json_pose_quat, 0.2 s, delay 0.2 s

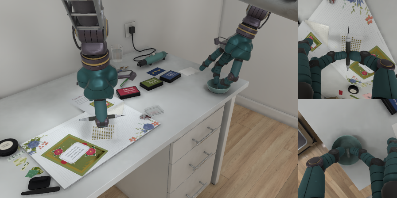R 704 -560 806, 20 28 -94, 82 -57 0, 17, tips 0 -24 231, 37 139 226, 0 21 234, -37 147 221. L 836 22 833, 14 -10 -98, -81 56 -18, 5, tips 0 20 208, 37 -125 233, 0 -14 211, -37 -124 232. Camera 176 467 1391, 59 -61 -52, -72 -70 0
{"right": {"position": [0.704, -0.560, 0.806], "rotation": [0.080, -0.872, -0.457, -0.155], "gripper": 0.017, "thumb": [0.000, -0.024, 0.231], "index": [0.037, 0.139, 0.226], "middle": [0.000, 0.021, 0.234], "ring": [-0.037, 0.147, 0.221]}, "left": {"position": [0.836, 0.022, 0.833], "rotation": [0.040, -0.461, 0.883, -0.079], "gripper": 0.005, "thumb": [0.000, 0.020, 0.208], "index": [0.037, -0.125, 0.233], "middle": [0.000, -0.014, 0.211], "ring": [-0.037, -0.124, 0.232]}}

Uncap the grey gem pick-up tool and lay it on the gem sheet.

{"right": {"position": [0.695, -0.574, 0.849], "index": [0.037, 0.163, 0.208], "middle": [0.000, 0.021, 0.235], "ring": [-0.037, 0.160, 0.210]}, "left": {"position": [0.837, 0.022, 0.799], "gripper": 0.000, "thumb": [0.000, 0.010, 0.202], "middle": [0.000, -0.001, 0.204]}}
